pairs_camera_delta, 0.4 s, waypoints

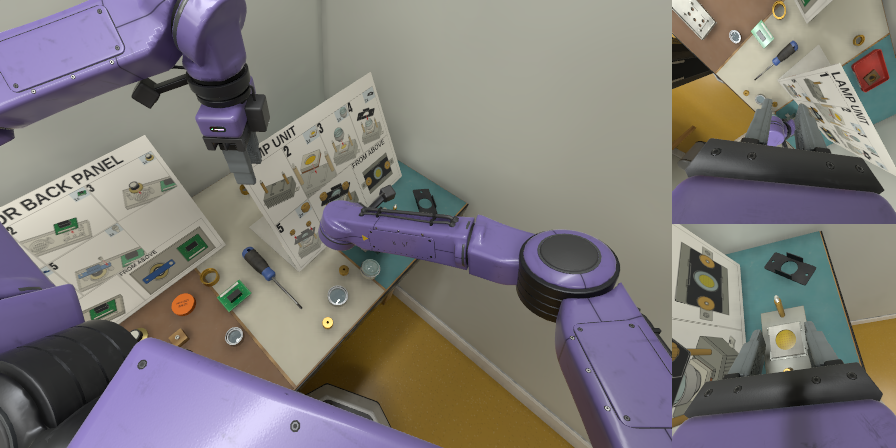R 115 -5 748, 50 -4 86, 71 58 -39, 56. L -135 -89 471, 0 57 82, 5 -82 57, 34. Base. Head 18 56. Camera 674, 0 -56 -83

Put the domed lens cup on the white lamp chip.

R: position x=-21 y=-3 z=-58 rotation rx=-0.1 ry=-0.2 rz=+0.1 | L: position x=+0 y=+0 z=+0 rotation rx=+0.1 ry=+0.0 rz=+0.3 | base forward=+0 left=+0 turn_left=-0.1 | head pan=-0.2 tilt=-0.2
